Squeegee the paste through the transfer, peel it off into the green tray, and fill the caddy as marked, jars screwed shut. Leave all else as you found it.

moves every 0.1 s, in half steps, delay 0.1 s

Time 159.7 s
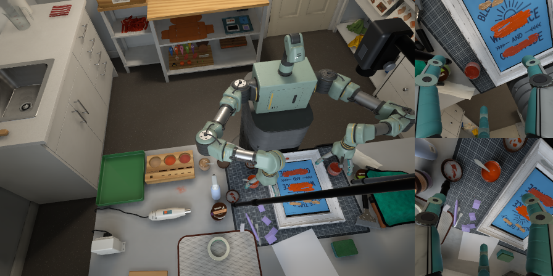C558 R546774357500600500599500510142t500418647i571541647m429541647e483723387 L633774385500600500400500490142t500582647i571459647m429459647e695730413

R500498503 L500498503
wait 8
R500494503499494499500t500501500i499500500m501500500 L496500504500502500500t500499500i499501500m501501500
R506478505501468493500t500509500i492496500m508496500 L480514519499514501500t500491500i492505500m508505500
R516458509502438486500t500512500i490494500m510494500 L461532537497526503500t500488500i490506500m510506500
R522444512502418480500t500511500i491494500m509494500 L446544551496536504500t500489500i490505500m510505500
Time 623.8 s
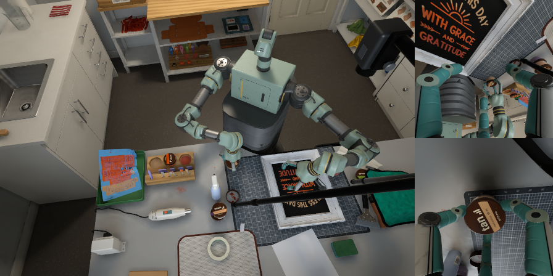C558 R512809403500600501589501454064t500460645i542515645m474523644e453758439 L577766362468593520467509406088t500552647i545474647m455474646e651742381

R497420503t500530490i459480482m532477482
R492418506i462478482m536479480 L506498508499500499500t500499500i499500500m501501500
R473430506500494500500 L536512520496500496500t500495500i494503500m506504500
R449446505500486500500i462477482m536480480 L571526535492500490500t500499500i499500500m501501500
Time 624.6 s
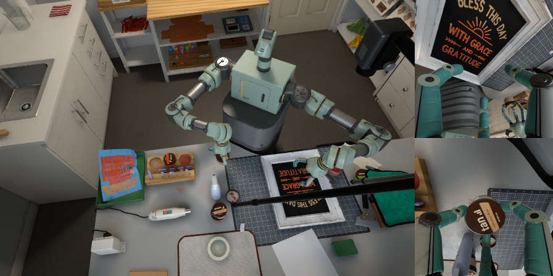C558 R496791404500600500594500467064t500460645i541516646m472523645e442743444 L595773370475596514468506406085t500551647i544475647m457475646e665738394

R376498509500464500500 L612542553491502483500
R376498509500462500500 L613544551491502483500
R376498509500462500500i460477481 L614544553489502485500
R376500509499462501500 L614544553491500486500
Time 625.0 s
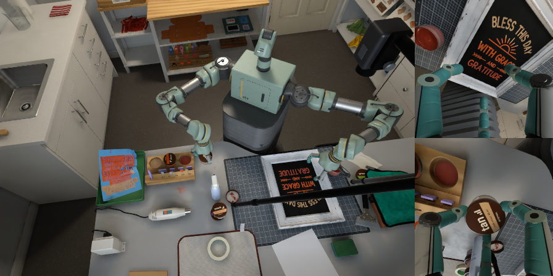C558 R474791405500600501599500490064t500460645i541516646m473523645e430739457 L616781379485598509467503406085t500551647i544475647m456475646e679725415

R377498507499464501500 L614544553492500485500
R377498507499462501500 L613544551491502483500e517458600
R377498507500462500500 L613544551491502483500e513464598
R376498509500462500500m532480482 L607540549491502486500e509474592
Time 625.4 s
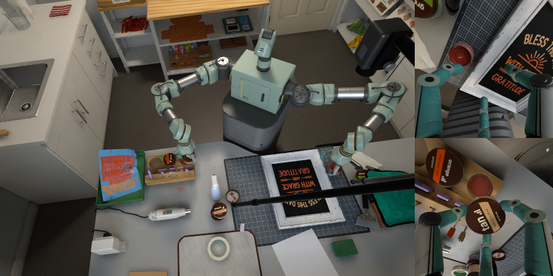C558 R452792406500600500599500513064t500460645i542515646m474523645e423735469 L637790388494600503466501406085t500551647i544475647m456475646e684714436

R376500509500462500500 L574526535494500489500
R376498509499462501500 L535510518
R377500507499462501500
R376498506499464501500
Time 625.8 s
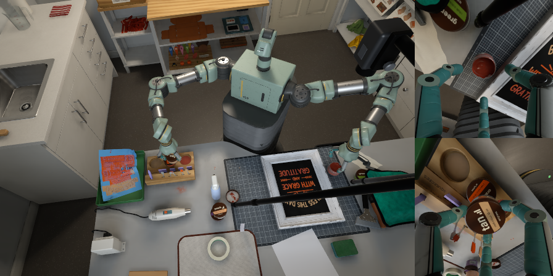C558 R429792407500600500593500536064t500460645i542515646m474524645e420733476 L649795393500600500466500406085t500551647i544475647m456475646e685711449

R380498507500464500500
R389496510499466501500 L500498503
R423498508499476501500
R458496505500486503500
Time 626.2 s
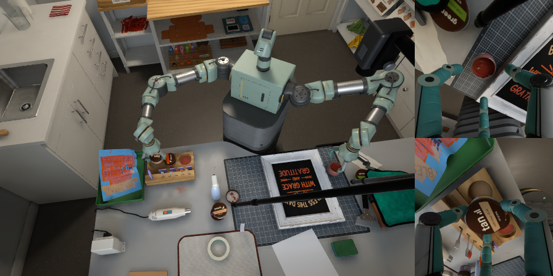C558 R408792408501600500583499555064t500460645i542515646m474524645e419731477 L649795393500600500466500406085t500551647i544475647m456475646e685711448

hold
L501498501
hold
Ri459478481m532481482
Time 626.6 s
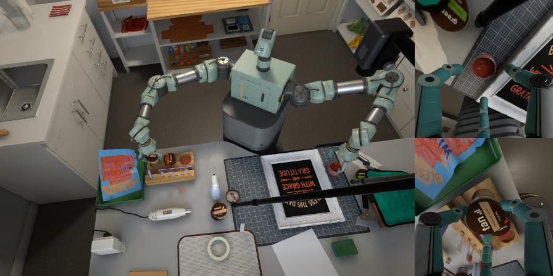C558 R405792408500600501581500558064t500460645i542515646m474524645e419730477 L649795393500600500466500406085t500551647i544475647m456475646e685711448

hold
hold
hold
R500526503t499527492i460480483m527481485 L500536503
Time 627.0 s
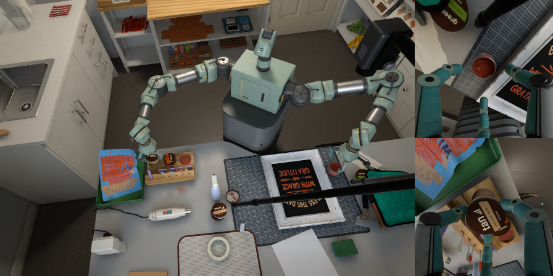C558 R405792408500600500581500558064t500460645i544514646m476525644e419730477 L649795393500600500466500406085t500551647i544475647m456475646e685711448

R500552503t499523494i464483487m523484489 L500570503
R500566503t499520495i468484489m520486491 L500580503
R500556500t499519495i470486490m518488492 L499562501
R500540500t499518496i472487491m517489493 L500548503
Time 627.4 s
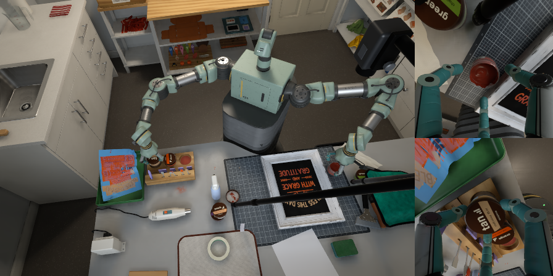C558 R405801408500600501581500558065t500459646i543514646m475524644e419735476 L649806393500600500466500406085t500551647i544475647m456475646e685714445

R500528503t499517496i473487492m516490494 L500542503t500496500i496502500m504502500
R500524503t499516496i474487492m515491494 L500528503t500488495i490506494m511506494
R500524503t499516497i475488493 Lt500488493i490506493m510506493
R500518503t499515497i476488493m514491495 Lt500489490i489506489m511506488
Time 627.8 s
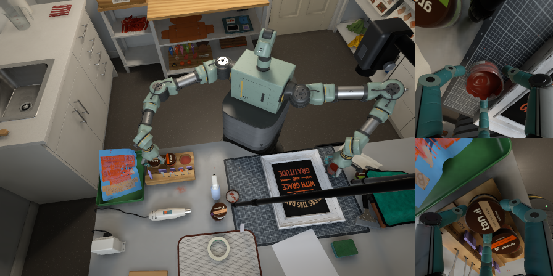C558 R405807408500600501581500558065t500459646i543514646m475524644e420738476 L649813393500600500466500406069t500543644i537479644m464479643e685717441

Rt499515497 Lt500495496i498501498m504503494
Lt500497501i496502501m503502501
Rt499514497m513492495 Lt500492501i489506500m509505502
Rt499514497i476489494 Lt500486498i482511495m516509498
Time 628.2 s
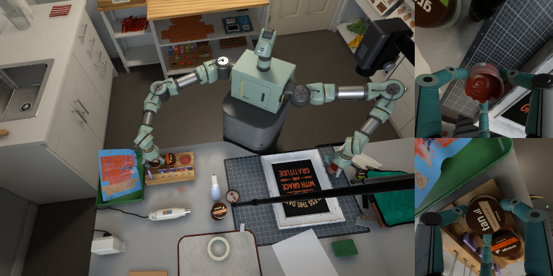C558 R405808408499600500581500558065t500459646i543514645m475524644e420739476 L649813393500600500466500406061t500539641i534480640m467481639e685717441

Rt499514497 Lt500485495i481512493m518510494
Rt499514497i477489494
Lm517510493
hold
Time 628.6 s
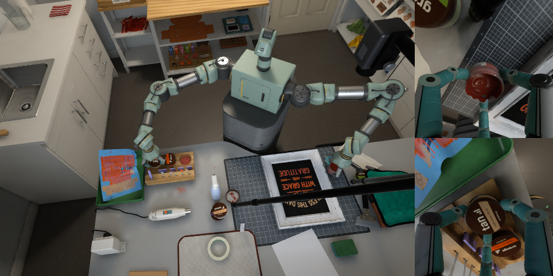C558 R405808408499600500581500558065t500459646i544514645m475524644e420739476 L649813393500600500466500406059t500538641i533481641m469481640e685717441

hold
R500506503t500507499i488494498m507496498 L500466503e502494518
R500504503t500499500i500500501m500500501 L499434501
R500502503t500498500i501501500m499501500 L499410501
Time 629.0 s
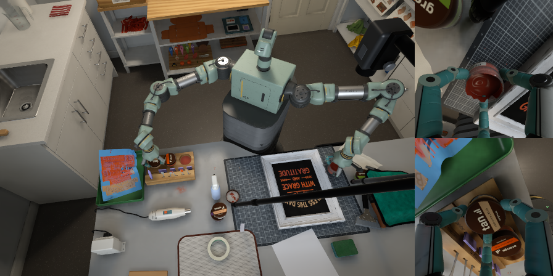C558 R405808408499600500581500558066t500459646i544515645m475524644e420739476 L649811393500600500466500406059t500538641i533481641m469481640e685717441

R499500504t500497500i501501500m497501500 L493410502
Rt500497500i502501500m497502500 L479422500500502500500
R500492503t500494500i503505500m489504501 L457438494
R500466503i501507501m486504502 L423464487500504500500
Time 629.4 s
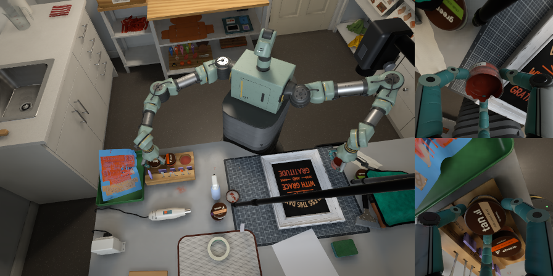C558 R404808408500600501581500558072t500455646i547516646m472526645e420740476 L647796393500600500466500406059t500538641i533481641m469482640e685711447

R501440501i497507501m485504502 L391486480500506500500
R501420501i496504501m489499501 L372502478501508501500e484558369
R501418501i496502500m496497500 L364506477501508501500e470576351
R500440503i498501500m500496500 L365506479500506500500e459592346
